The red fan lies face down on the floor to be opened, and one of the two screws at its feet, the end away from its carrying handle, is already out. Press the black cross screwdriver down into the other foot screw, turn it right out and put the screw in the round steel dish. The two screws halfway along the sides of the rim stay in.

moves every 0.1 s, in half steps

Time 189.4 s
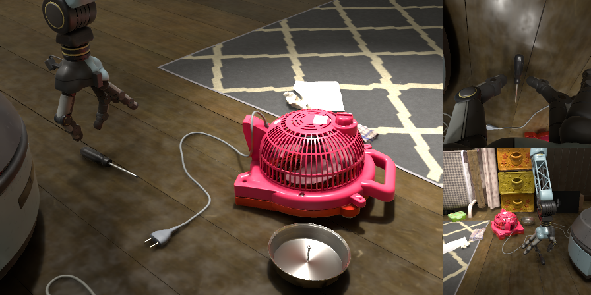C532 R422654514500600500557500582039t500467676i530625657m500530678r470625657e471488471

hold
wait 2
Rt500496502m500505502
Rt500480506m500520505
Rt500464506m500541505
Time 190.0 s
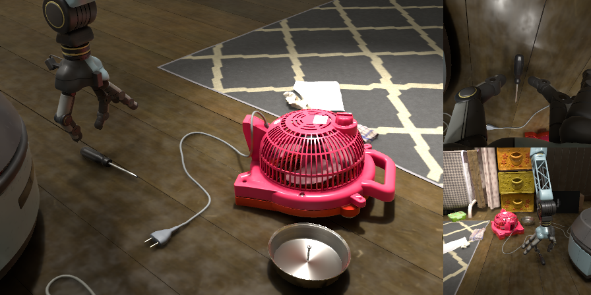C532 R422654514500600500557500582051t500462678i530625657m500537680r470625657e471488471

Rt500451500m500549499
Rt500457495m500540495
Rt500473494
Rt500486495
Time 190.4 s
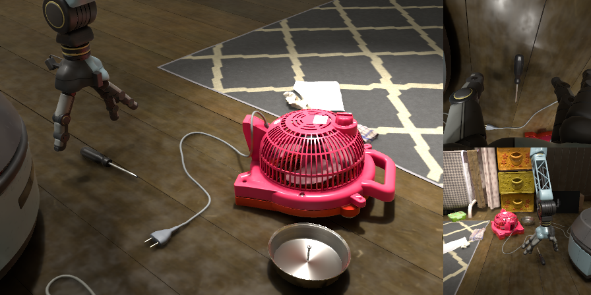C532 R422654514500600500557500582150t500414678i530625657m500587679r470625657e471488471

hold
hold
R508496502t500501500m500497500
R520490503500502500500t500506500m500493500
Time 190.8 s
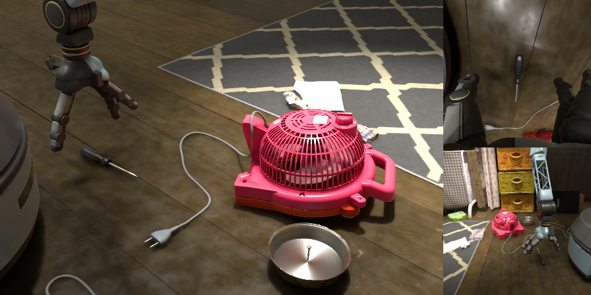C532 R423653514500600500557500582152t500409676i530625657m500589678r470625657e471487471

R542480506500506498500t500509500m500490500
R566470510500508498500t500511500m500490500
R583464514500510498500t500510499m500490499
R591462516499510498500t500508499m500490499
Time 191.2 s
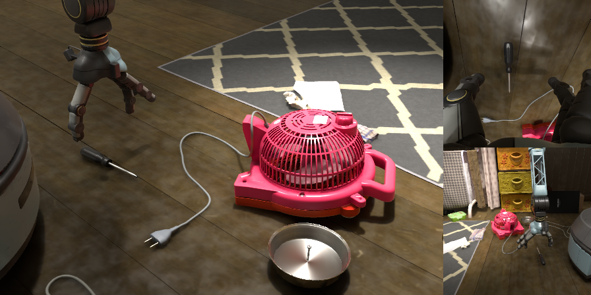C532 R435648516501600500562499579131t500421676i530625657m500575679r470625657e472479470

R595468515499510498500t500506500m500490500
R597478515499510498500t500506500m500490500
R601490514501512496500t500507500m500489500
R603498517501512496500t500508500m500488500
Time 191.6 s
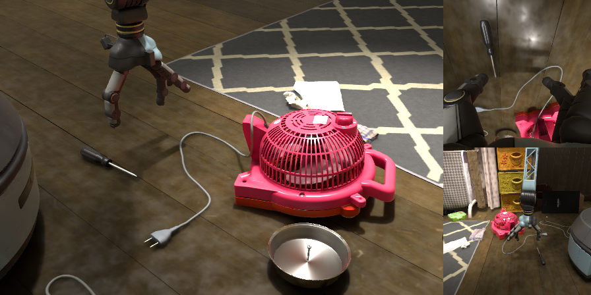C532 R456643519503600499568498574111t500429676i530625657m500563678r470625657e471470471

R603502515499510496500t500508500m500489500
R603504517499510496500t500508500m500489500
R603506517501512496500t500509500m500489497e509528480
R603506517501512496500t500509499m500488491e511536470
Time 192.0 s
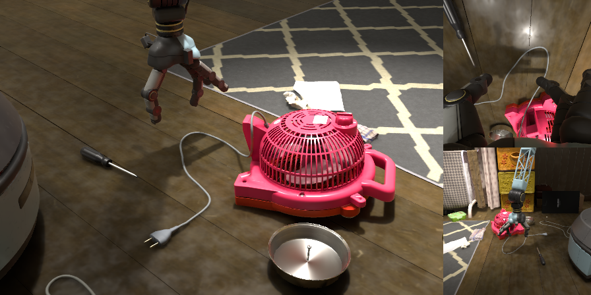C532 R475644522505600498573498569091t500436676i530625657m500551678r470625657e472473468

R603506517501510496500t500509500m500488487
R603504517501510496500t500509500m500490486
R603504517501510496500t500509499m500491490
R603504515499510496500t500510495m500491495e505546489
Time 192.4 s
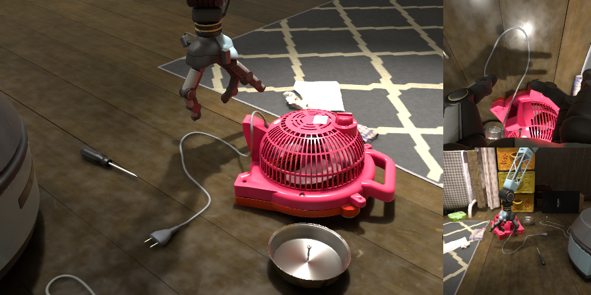C532 R499645526506600498578496562063t500447676i530625657m500533661r470625657e473482464

R602508512501510496500t500511490m500490499
R597512509501512494500t500511486m500490500
R585520498501512494500t500510486m500495500
R568530482501510494500t500510491m500496500e498550491
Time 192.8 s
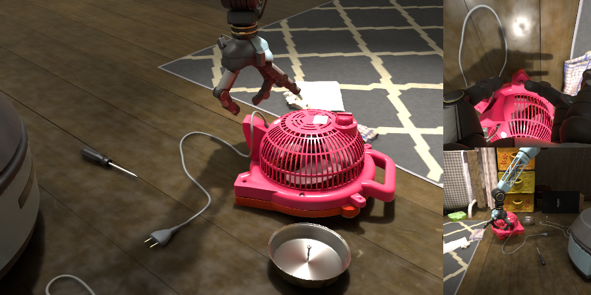C532 R519648528508600497583495555037t500462662i530625657m500523660r470625657e473493463

R548534471501508496500t500508496
R529530474501504496500t500507499
R514518485t500506501
R504508493t500506501
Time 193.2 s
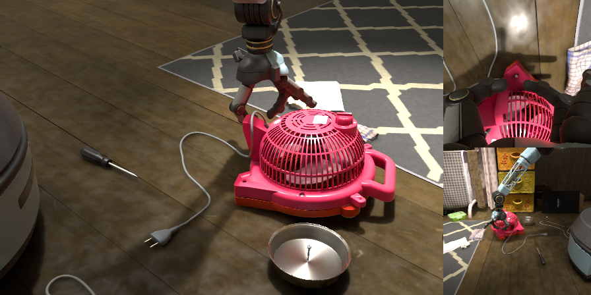C532 R527654523510599497585493552027t500471658i530625657m500521660r470625657e473501460

hold
Rt500501500
Rt500501499i500498502m500496499r500499501
R500500500500502500500t500502500i500501500m500499500r500499500
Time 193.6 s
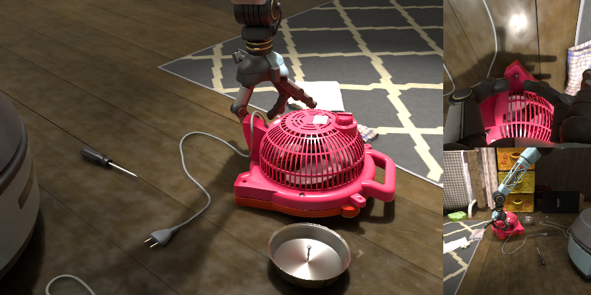C532 R527654523510599497585493552023t500475658i530624657m500520660r470625657e473500460

Rt500502499i500499501m500498499
Rt500502500i500500499m500502500r500501499
R500498500i500501499r500503497
Ri500503497r500503497
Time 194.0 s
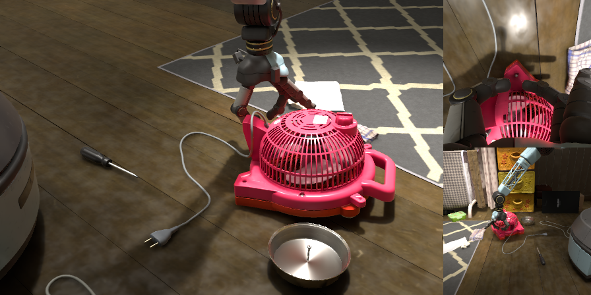C532 R527654523510599497585493552020t500476658i530621660m500520660r470621660e473500460

Ri500503497r500505496
Ri500504496
R500504500r500505496
R502508499r500503497
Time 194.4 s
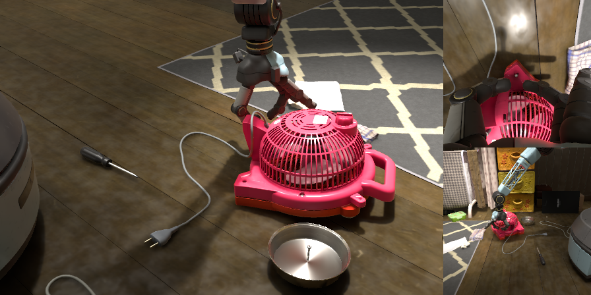C532 R527654523510599497585493552021t500477658i530621660m500521660r470623659e473500460

R503516497
R505522495
R505530495
R505530497
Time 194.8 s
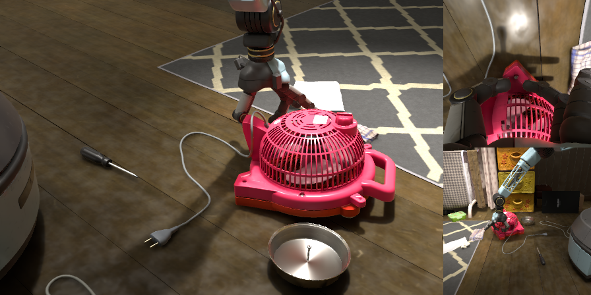C532 R528659522510599497585493552021t500477658i530621660m500521660r470625657e472505461

R502528499
R502520499
R500516498
R502508499
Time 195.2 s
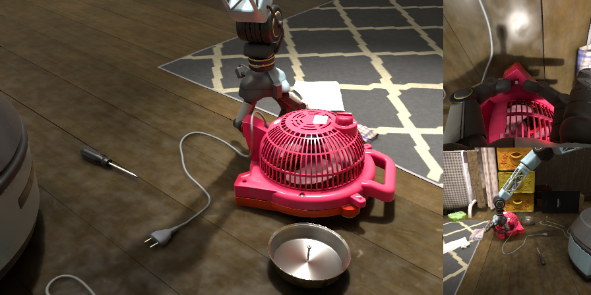C532 R528663522510599497585493552021t500477658i530621660m500521660r470625656e471510462

hold
R500502500
Rt500502500i500503497m500498500
Rt500505500m500495500
hold
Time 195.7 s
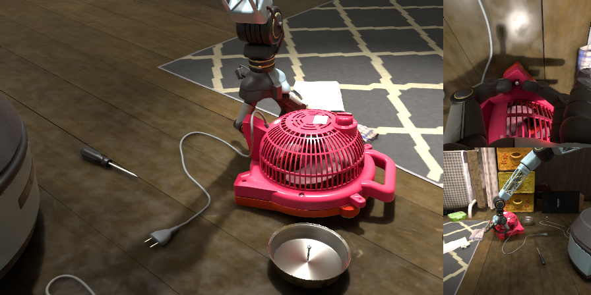C532 R528664522510599497585493552017t500479657i530621660m500519660r470625656e471510462

Rm500495500
Rt500503500m500495500
Rm500495500
Rt500503500m500501500
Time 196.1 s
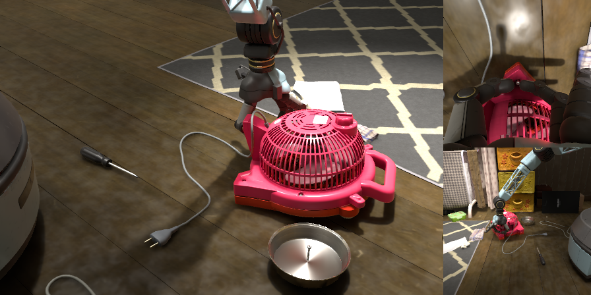C532 R528664522510599497585493552008t500483657i530620661m500514660r470625656e471510462

Rt500503500
Rt500504500
Rt500504501
hold
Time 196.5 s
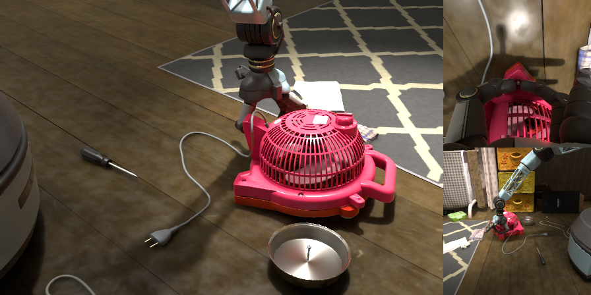C532 R528664521510599497585493552006t500486657i530620661m500516660r470625656e471510462

Rt500504500
hold
Rt500501499m500496498r500499501
Rt500504497i500500499m500488494r500493506
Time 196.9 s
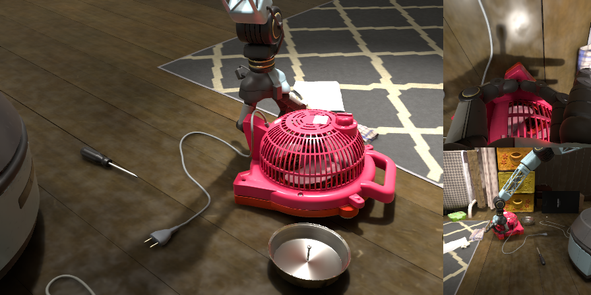C532 R528664521510599497585493552003t500489657i530620661m500516660r470625657e471510462

Rt500508494i500497503m500481490
Rt500509494i500494505r500492506
Rt500508496i500494504m500488495r500492506
Rt500505498m500491497r500492506
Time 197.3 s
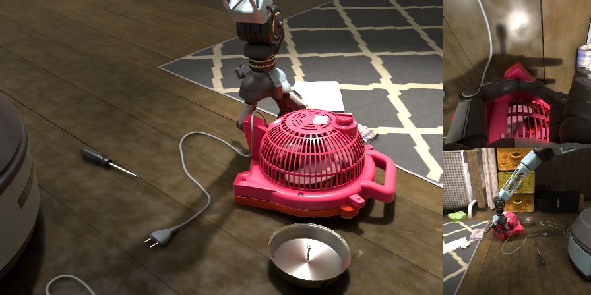C532 R528664521510599497585493552000t500491655i530614666m500511658r470616664e471510462

Rt500503499i500498501m500495498r500492505
Rt500501500i500498501m500498500r500493504
Rt500500501m500500501r500499500
R500502500i500501499r500504497
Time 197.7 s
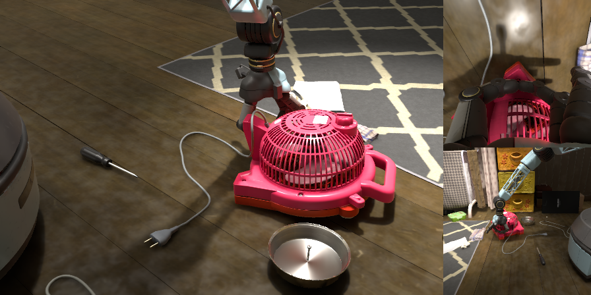C532 R528663521510599497585493552000t500491656i530610668m500512658r470608669e471510462

R500498500i500504497r500506496
R500492498t500501500m500499500r500505497
R503484495i500503498m500498500r500504498e504488491
R505478495m500497499e505484487
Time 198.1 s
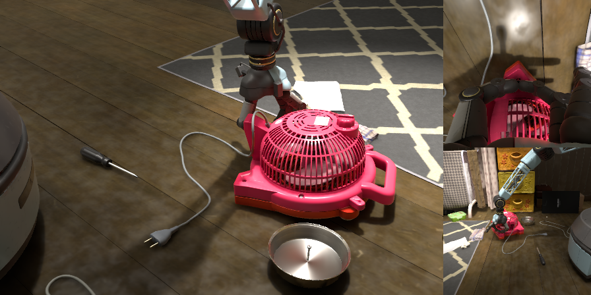C532 R529661521510599497585493552000t500490657i530614665m500512659r470615665e472508461

R505480495e504484491
R501486496t500502499r500499501e503488495
R500490498e502492499
Re500496498
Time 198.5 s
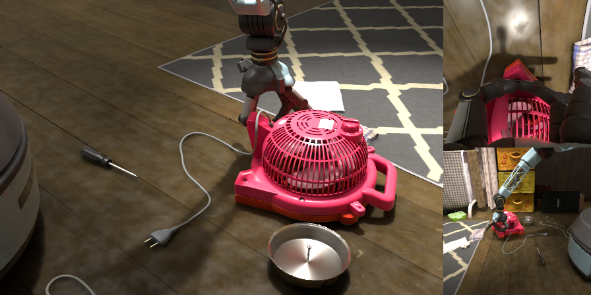C532 R529659520510599497585493552000t500490657i530615665m500512659r470615665e472506459

hold
hold
Rm500497498r500500499
hold
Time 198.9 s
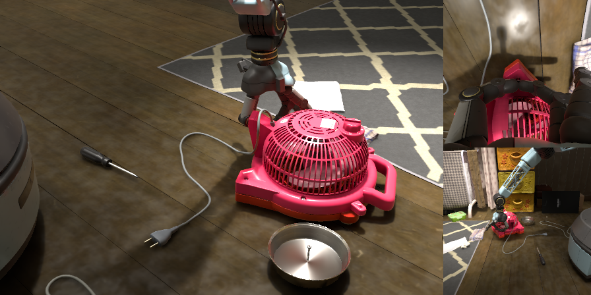C532 R529659520510599497585493552000t500490657i530615665m500512659r470614666e472506459

hold
R500496500
R500492498r500501500
R501486496
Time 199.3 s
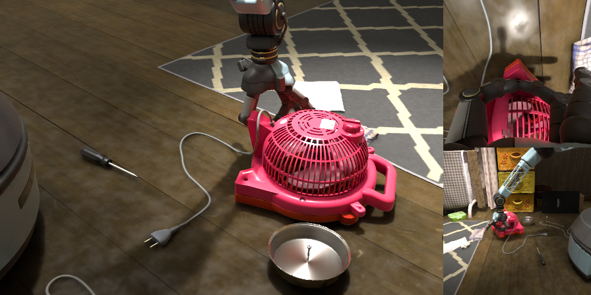C532 R529658520510599497585493552000t500490657i530615665m500512659r470615664e473505459

R503482497i500501499
R502478499
R502476500m500496498
R500478502r500501499
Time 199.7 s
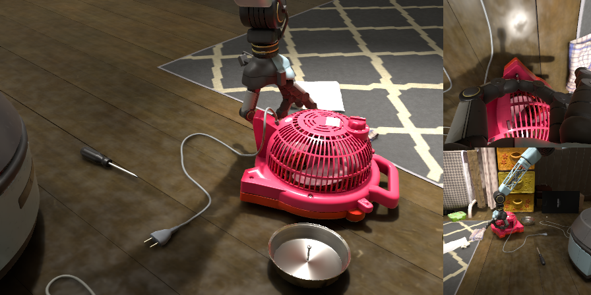C532 R530654520510599497585493552000t500490657i530615664m500512659r470615665e473501458

R498486501
R500494500
R500502500
hold
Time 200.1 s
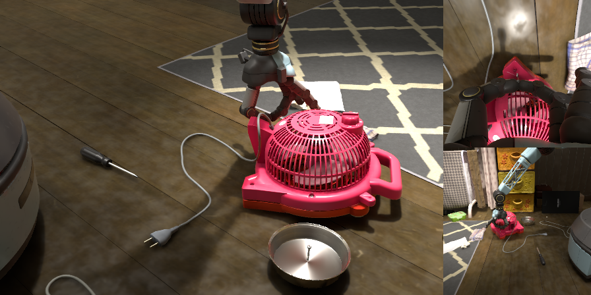C532 R530653520510599497585493552000t500490657i530616664m500512659r470616664e474500458

hold
R498484501498502500500
R497466503498506501500
R496436507495510503500e504452501
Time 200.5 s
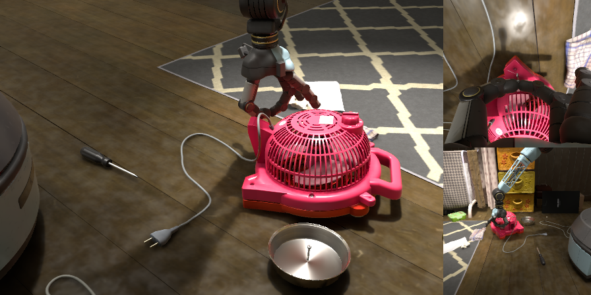C532 R529648520510599496587494549000t500490657i530616664m500512659r470616664e474497459

R497416505493514504500e503436497
R499398498493518504500i500499501r500499501e505426495
R502396484491520504500e503422488
R507396471491520504500
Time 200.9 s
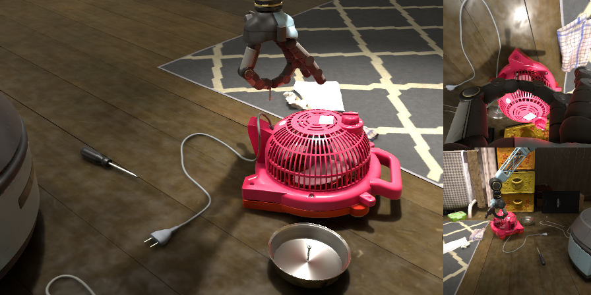C532 R529628519507599489592498538000t500490657i530615665m500512659r470615664e475482457

R509400461490520506500
R513414448490520506500i500501499
R513432437491520504500r500501500
R513460421491520504500e501472461
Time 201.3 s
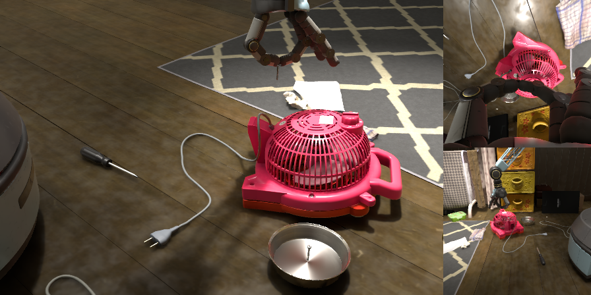C532 R531611507503598483597502524000t500490657i530615664m500512659r470616664e474467452

R515486405489520503500e502490457
R516502393489520503500r500502498e503498455
R518502391489518502500r500503497e504498460
R516506391489518502500i500499501r500502498e502500457
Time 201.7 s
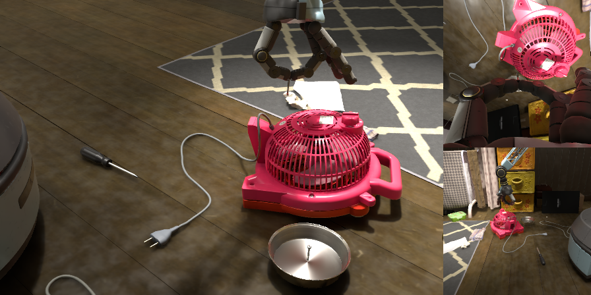C532 R535611485498597475599505510000t500490657i530616664m500512659r470618663e475465443

R516510393489518502500i500497502r500496502e502506459
R515518397489520502500i500496503r500494505e503516464
R515530405489520502500r500494504
R514552417488518499500i500497502r500496503
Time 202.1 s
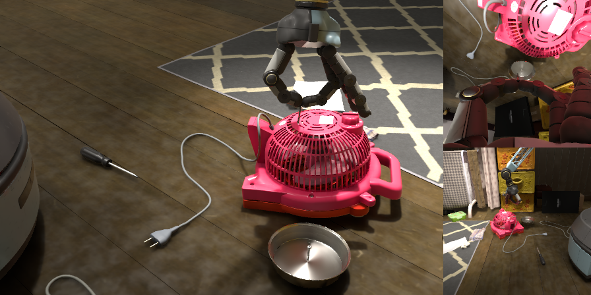C532 R538616464493595469600506495000t500490657i530612667m500512659r470612667e475469435

R511574429488518499500
R509586436488518499500
R509590436488518497500
R511592439488516497500e499598504
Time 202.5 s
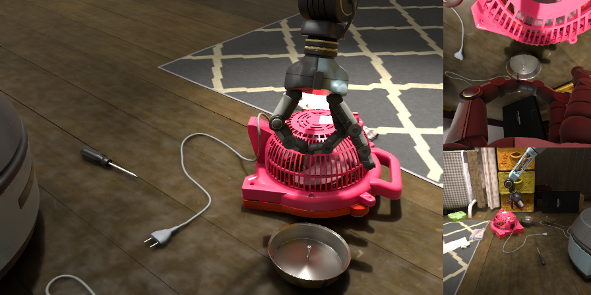C532 R540634450489592462598504482000t500490657i530611667m500512659r470611668e476485436

R511590439488516497500i500501500r500501499e495604503
R508588440488516497500i500502499e492606508
R509580447489516495500r500502498e487600513
R506564458491510496500i500502498r500503498e487582511
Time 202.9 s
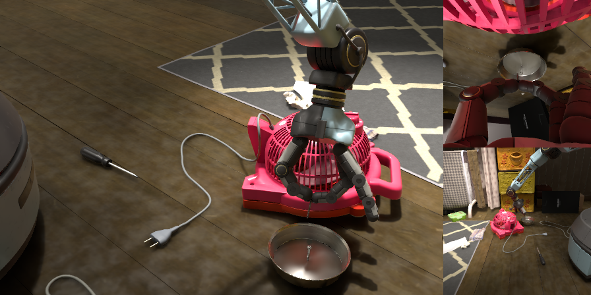C532 R542649439485589458596502471000t500490657i530612667m500512659r470612667e474507437

R504540474493506496500i500502498
R505516489497502497500i500503498r500503499
Ri500502499
Ri500499501r500498501
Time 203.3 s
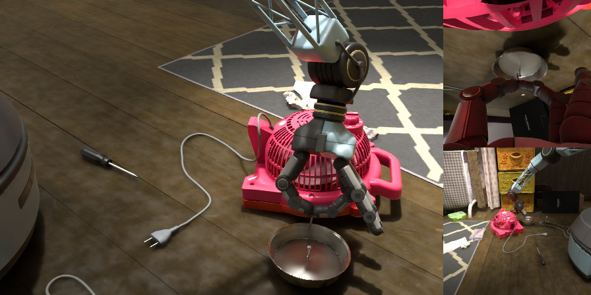C532 R542655435485588455595500468000t500490657i530615665m500512659r470616664e473514438

Ri500497502r500501499
Ri500496502
R500500500502504499500i500497502
R502502499507508498500
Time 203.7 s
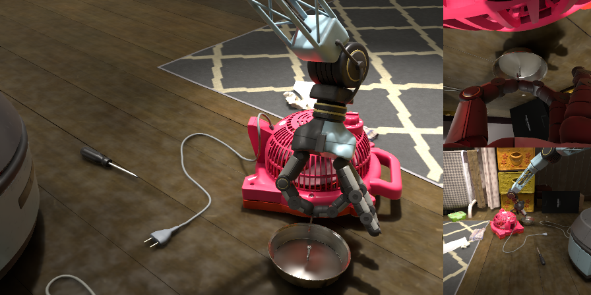C532 R542655435485589457594500466000t500490657i530611667m500512659r470613667e473514438

R503504495512514495500
R503504495516520492500
R504504493519524490500
R506506493519524490500t500502500
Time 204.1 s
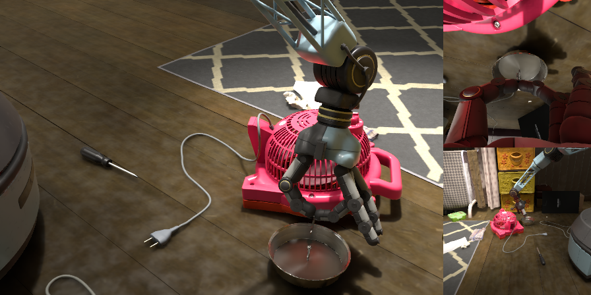C532 R543656434485594469588499453000t500490657i530611667m500512659r470614666e473512431

R504516493516520492500
R503522495514516495500
R501530496t500502499r500503498
R500534500504504499500
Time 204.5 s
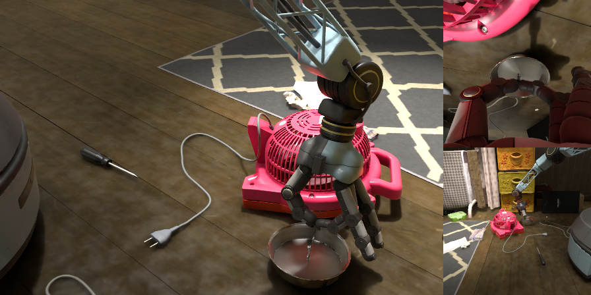C532 R544661434485596478583500445000t500491658i530611668m500512660r470615666e472515425

R500530502
R500522500500500498500
R500514500
R500510500
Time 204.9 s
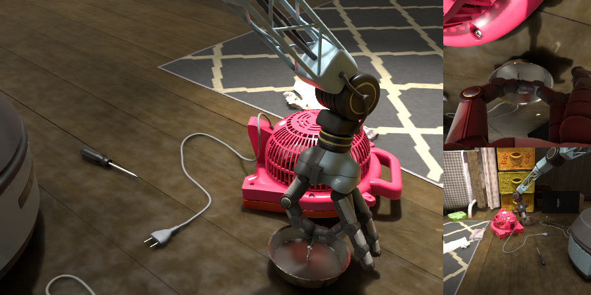C532 R544666434485597478583500444000t500491657i530611668m500512660r470616664e471521427

Rt500501500m500499500
Rt500499500m500501500
hold
Rt500496500i500502498m500502500r500501499
